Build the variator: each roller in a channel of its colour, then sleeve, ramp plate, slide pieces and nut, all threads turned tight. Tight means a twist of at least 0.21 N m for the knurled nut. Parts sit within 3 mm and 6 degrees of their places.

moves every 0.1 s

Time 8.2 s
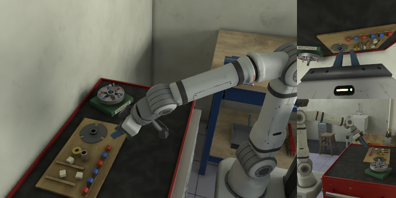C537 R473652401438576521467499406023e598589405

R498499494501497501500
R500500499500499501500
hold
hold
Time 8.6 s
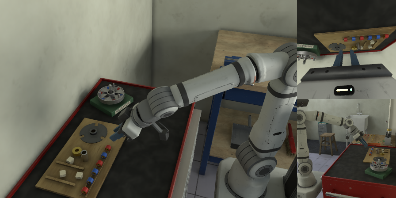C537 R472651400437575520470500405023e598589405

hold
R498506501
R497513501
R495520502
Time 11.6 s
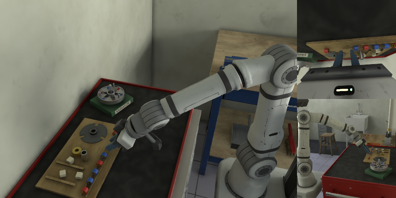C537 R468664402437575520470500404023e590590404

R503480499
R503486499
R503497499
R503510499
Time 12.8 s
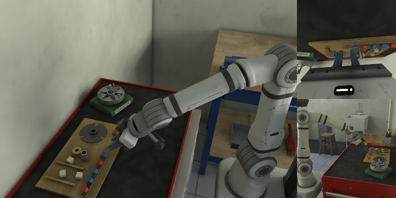C537 R469664401437575520470500404023e593590404

R501498504500503500500
R502495509500507500500
R504495517500513500500
R505496524500519500500
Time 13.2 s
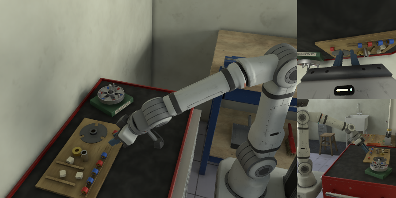C537 R471662406441576528458500409023e593590404

R506498527500523500500
R506500526500522500500
R506503522500518500500
R504504516500513500500
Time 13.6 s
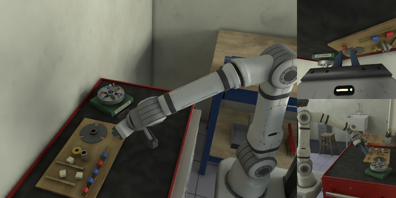C537 R473662416451576543434500425023e590590404

R502503509500508500500
R501502504
hold
hold
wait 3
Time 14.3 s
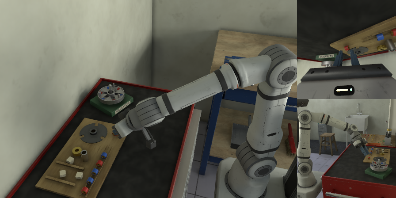C537 R473663418453576545430500428023e588590404

R500498500500497500500
R500496501500493500500
R500495501500487500500
R500496501500481499500
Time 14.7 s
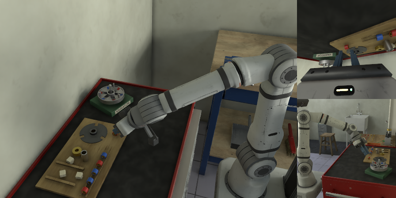C537 R473662418449576540438500422023e591590405

R501498502500478499500
R501500502499479500500
R501502502499482499500
R500502501500485499500
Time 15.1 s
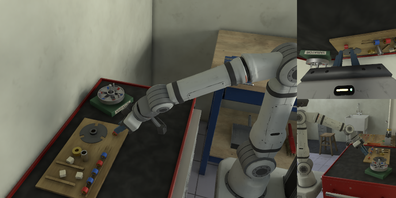C537 R474662419440577523463500407023e597589406

R500503501500488500500
R500503501500492500500
R500502500500496500500
R500502500
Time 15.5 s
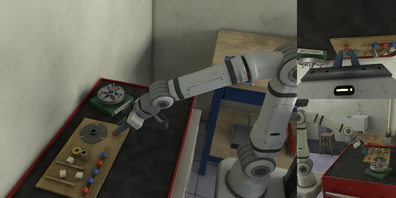C537 R474663419438577516475500403023e598589406

R500501500500499500500
hold
hold
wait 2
R498503500
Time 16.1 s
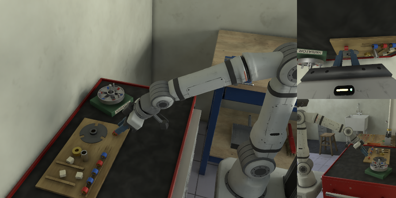C537 R474663419438577515476500403023e598589406

R495506501500499500500
R493509502
R492510503500499500500
R492510502
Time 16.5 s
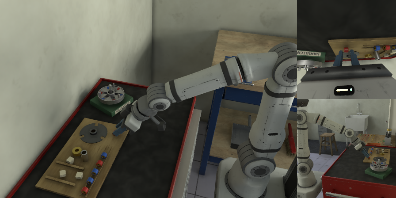C537 R471667420437577514477500403023e595590406

R493509501
R496505501
hold
hold
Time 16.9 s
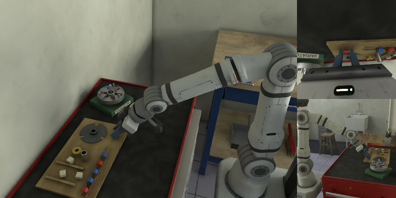C537 R469669420437577514477500403023e592590406

R500500500500500500486
hold
hold
hold
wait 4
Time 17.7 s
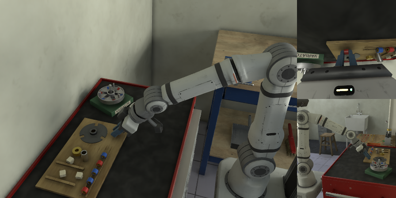C537 R469669420437577514477500403014e592590406

R499493501500500499500
R498486505500500498500
R496477515499499494500
R493471525498499490500
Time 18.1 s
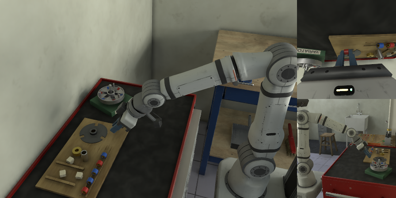C537 R468664423440579514478500402014e591590406

R489468533497499487500
R488469537497499486500
R488472540497499485500
R488474541497499484500
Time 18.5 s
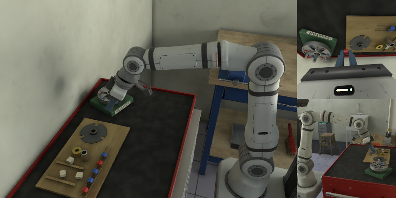C537 R464651438457590508480500402014e578592411

R487478542497500483500
R486481543497500483500
R486488545497499483500
R487495545497499482500
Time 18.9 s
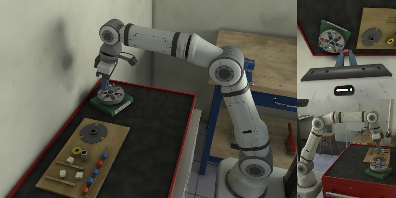C537 R458642456481598503481499402014e555601422

R489511539498499484500
R490525531499499487500
R495528519499500492500
R498525509
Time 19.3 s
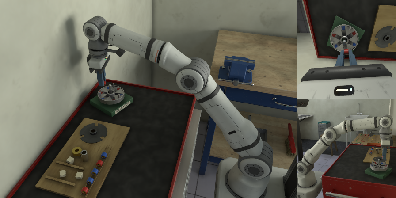C537 R454650469500600500482500402014e537616433

R500515502
R500506499
hold
R500500500
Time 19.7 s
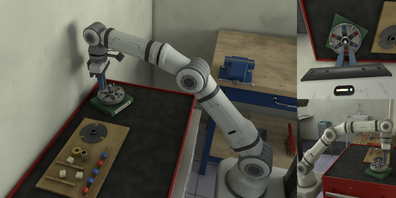C537 R454654470500600500482500402014e537616433

hold
hold
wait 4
R500504500500499500500
R500509500
